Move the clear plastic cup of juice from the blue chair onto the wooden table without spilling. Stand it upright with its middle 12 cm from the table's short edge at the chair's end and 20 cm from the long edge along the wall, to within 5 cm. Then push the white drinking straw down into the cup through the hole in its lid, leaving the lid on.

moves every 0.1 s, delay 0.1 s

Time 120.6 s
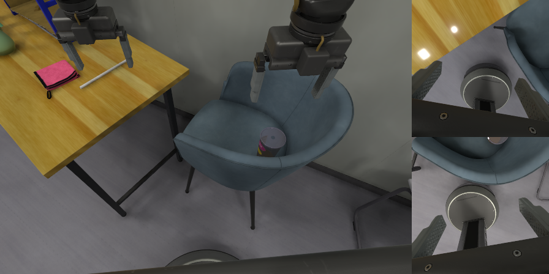C554 R536579330500600500600500508110e590483305 L436590366500600500600500509110e406508313 E495555

hold
R505497497500502500500 L506500500501502499500
R514492494501504500500 L515501501503506497500
R522488491502507500500 L526502501505510496500
R526487489503508500500e529501484 L534502501506513494500
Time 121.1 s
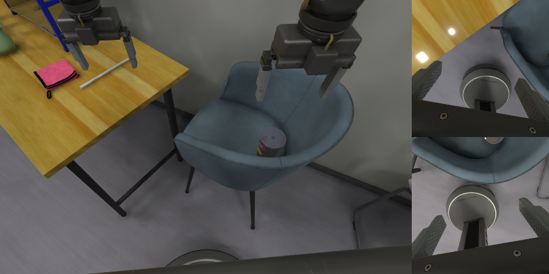C554 R540577328500600501600500505110e592482303 L440591367503600502600497503110e406508313 E495555

R526486488502508500500e530504485 L538502501507515493500
R526486489502508500500e530505484 L540503502508516493500
R526486489502509499500e529507485 L540504503508516493500
R526487489502508499500e527506484 L541503502508516492500
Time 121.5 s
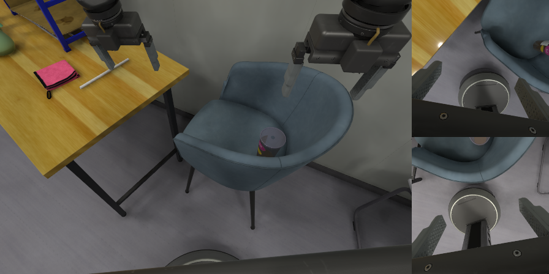C554 R550572324500600504600500493110e604483297 L455592367512599511598490482110e406509314 E495555

R526487489502508499500 L541502502508516492500
R525487489502508499500 L541502501508516492500
R522488490502507500500 L541503501507516492500e508508506
R518490492502506500500 L541503501507516492500
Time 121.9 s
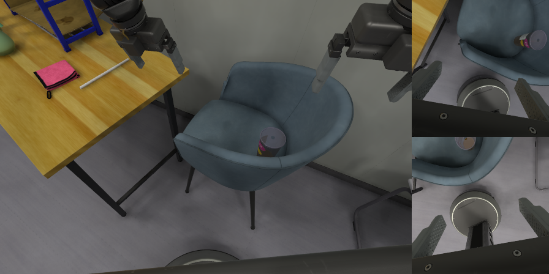C554 R560566319501600508598500482110e615485289 L472593368526595517590483459110e407512316 E495555

R512493495501504500500 L541503501508516493500
R505497498500502499500 L541502501508516492500
L540502501508516492500
L539503501508516492500e511511507
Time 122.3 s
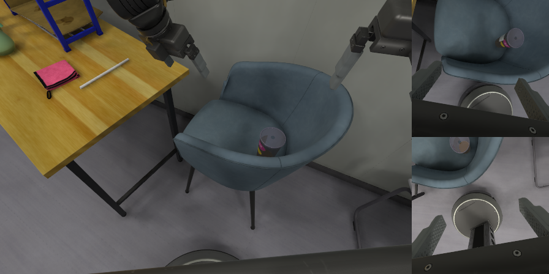C554 R564564318502600509597500477110e619485284 L489594369539590519576480438110e411516319 E495555

L540502500508516493500e514510507
L541502500508516493500e515511507
L541501500508516492500e515513507
L540502500507515492500
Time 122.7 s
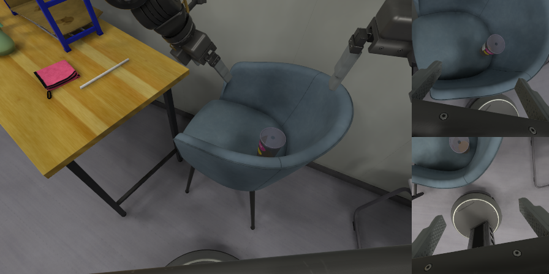C554 R564564318502600509597500477110e619485284 L505595369552583518558481421110e417521322 E495555

L540502500507515492500
L540502500508516492500
L540502499508516492500
L540502499508516493500
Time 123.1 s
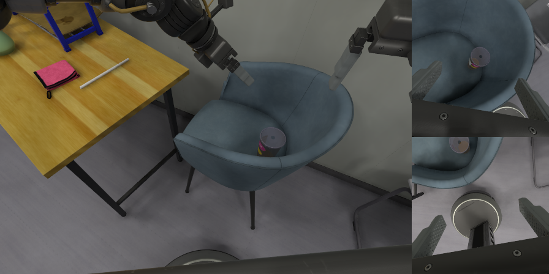C554 R564564318502600509597500477110e619485284 L521596369564575513537485408110e424527325 E495555

L540502499508516493500e526514504
L540501499508516492500e528514503
L538502499507515492500
L534502499507513493500
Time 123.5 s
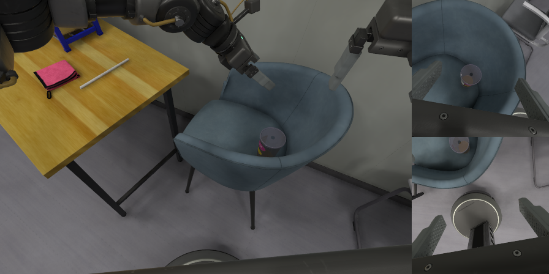C554 R564564318502600509597500477110e619485284 L537597369574567505514492401110e435533327 E495555

L528501499506511495500
L521501499505509496500
L514500499
L506500499501502498500
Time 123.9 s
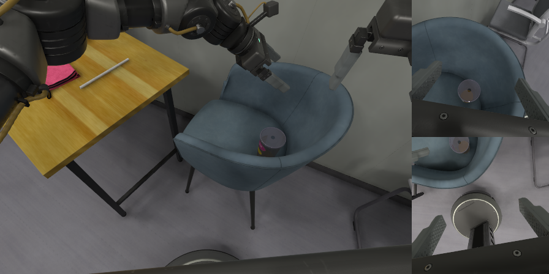C554 R564564318502600509597500477110e619485284 L548597369578562499499500400110e445538327 E495555

hold
hold
hold
L500501500
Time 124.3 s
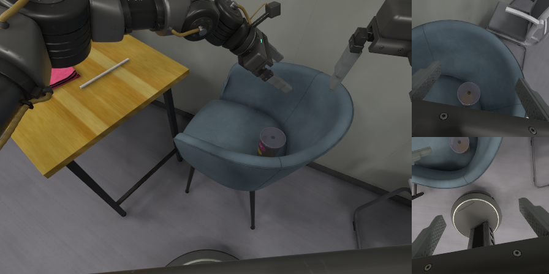C554 R564564318502600509597500477110e619485284 L549597368579561498498500400110e446540327 E495555

R500503500 L500503500
R500507500e500507499 L500507500e501505500
R500513500e500513499 L499512500e501511500
R500517500e500519498 L500518500e500517500
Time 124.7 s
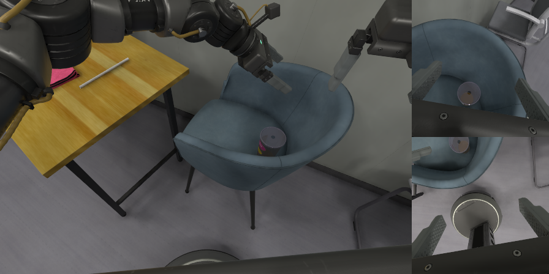C554 R564564318502600509597500477110e619484284 L549598368579561499498500400110e446539327 E495555

R500521500e500522500 L500521500500500500500e500522500
R500526500e501525501 L500526500e501526500
R500529500e501526503 L500528500e500527500
R500527500e501525502 L500527500e501526500
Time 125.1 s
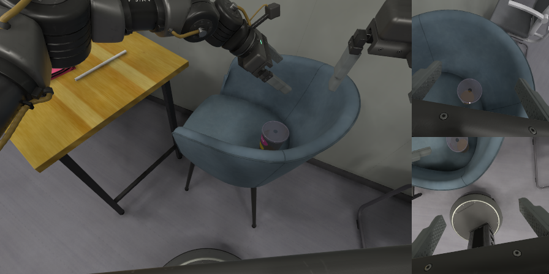C554 R565565318502600509597500477110e619484284 L549598368579561498498500400110e446538327 E495555

R499524500e500523501 L500524500e500524500
R499522500e500522500 L500522500e500523500
R500522499e500522500 L500522500e500522500
R500521499e501522499 L500522500e500522500
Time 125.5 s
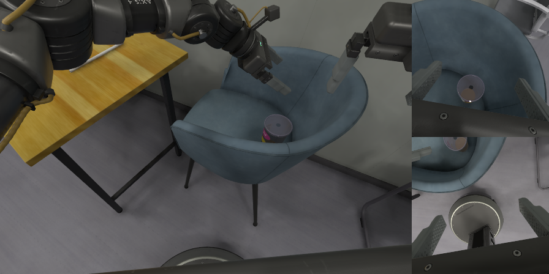C554 R564566318502600509597500477110e619485285 L549599368579561499498500400110e446539327 E495555

R500522500e500522500 L500522500e500522500
R500522500e500522500 L500521500e500522500
R500521500e500522499 L499521500e500521500
R500521500e500522499 L499521500e500522500
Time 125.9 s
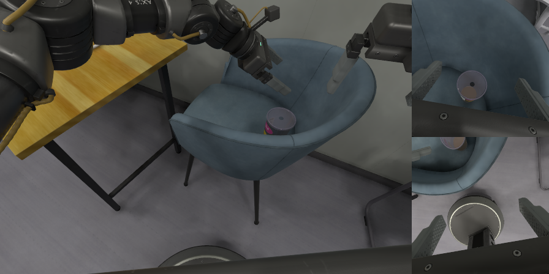C554 R565566318502600509597500477110e619485285 L549599368579561498498500400110e446539327 E495555

R500522500e500523500 L500523499e500523500
R499523500e500523501 L500523500e500523500
R499523500e500523500 L500523500e500523500
R500523500e500523499 L500522500e500523500
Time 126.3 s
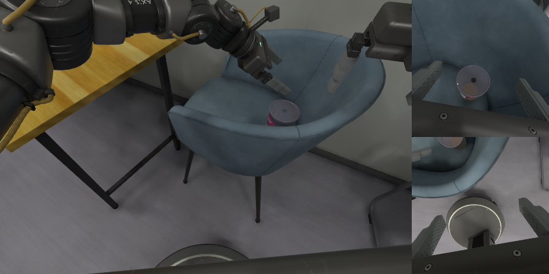C554 R564566318502600509597500477110e619485285 L549599368579561498498500400110e446539327 E495555

R500523500e501523499 L500523500e500523500
R500523500e501523500 L500523500e500523500
R500522500e500523500 L500522500e500523500
R500522499e500523499 L500522500e500523500
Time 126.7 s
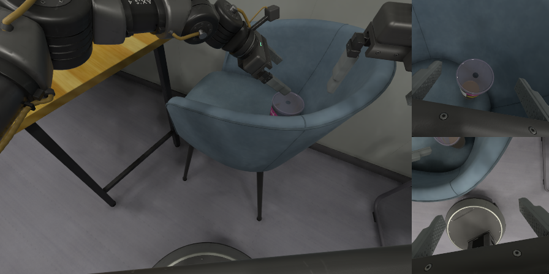C554 R564566318502600509597500477110e619485285 L549599368579561498498500400110e446539327 E495555

R500523499e500523499 L500523500e500523500
R500522500e500522499 L500521499e500522500
R500518500e500521498 L500518499e499519500
R499513500e500517497 L499513500e499515500
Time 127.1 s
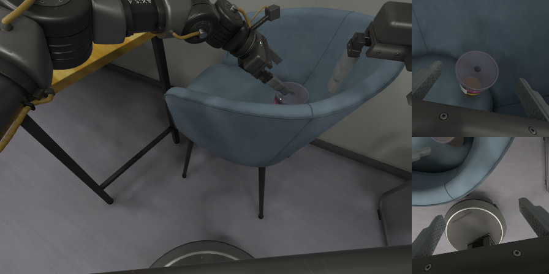C554 R565565318502600509597500477110e619485284 L549599368579561498498500400110e446539327 E495555

R499507500e500510498 L499508500
hold
hold
L504511500
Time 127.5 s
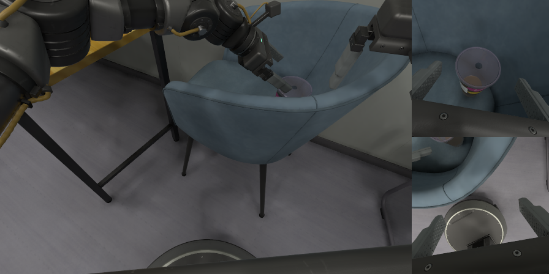C554 R564564318502600509597500477110e619485284 L549597368579561499498500400110e446539327 E495555

L508522500
L513533500
L515539500
L517540500
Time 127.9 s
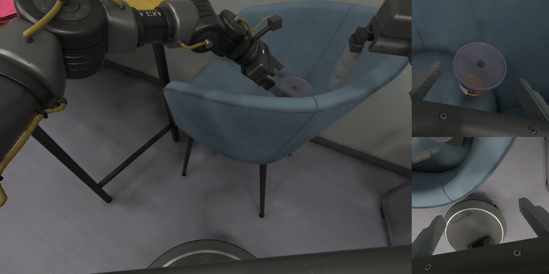C554 R564564318502600509597500477110e619485284 L553606369579561498498500400110e450545327 E495555

L518536500
L517529499
L514523499
L510515500
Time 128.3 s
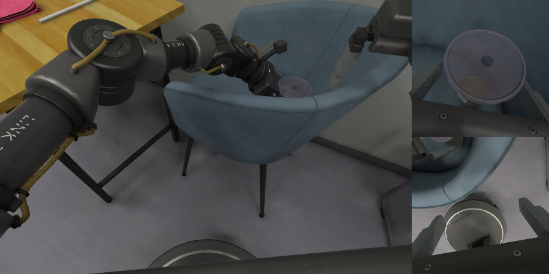C554 R564564318502600509597500477110e619485284 L559620368579561498498500400110e459556324 E495555

L506508500
L503503500
hold
L500500500
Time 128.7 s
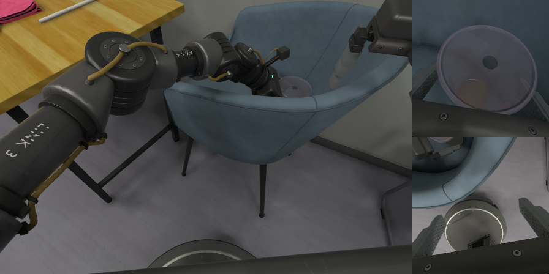C554 R564564318502600509597500477110e619485284 L562623369579561498498500400110e464560323 E495555

L500500500500500500462
hold
hold
hold
hold
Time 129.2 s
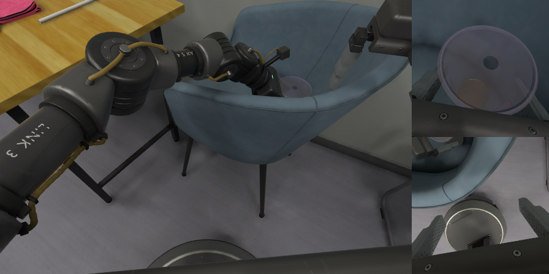C554 R564564318502600509597500477110e619485284 L562623369579561498498500400086e464560323 E495555

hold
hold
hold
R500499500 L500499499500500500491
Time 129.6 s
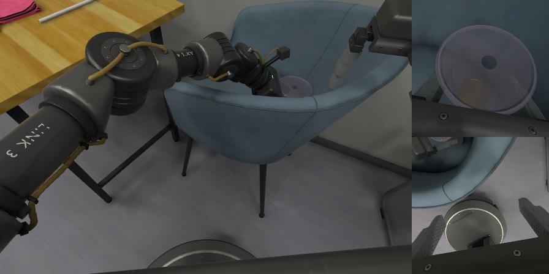C554 R564564318502600509597500477110e619485284 L562623369579561499498500400080e464560323 E495555

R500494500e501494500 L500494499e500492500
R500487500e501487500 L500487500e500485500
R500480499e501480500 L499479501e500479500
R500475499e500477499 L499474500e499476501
